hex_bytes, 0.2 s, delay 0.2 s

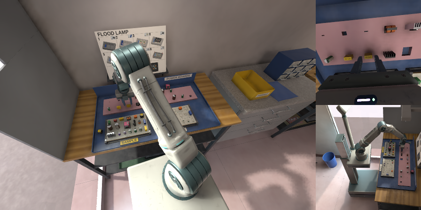R -209 669 559, 0 100 -1, 97 0 23, 36. Base. Head -18 51. Camera 1531, 0 78 63, 100 0 0

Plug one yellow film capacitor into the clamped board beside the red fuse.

8027FD85C7FE7FD81EAB1800800800800800
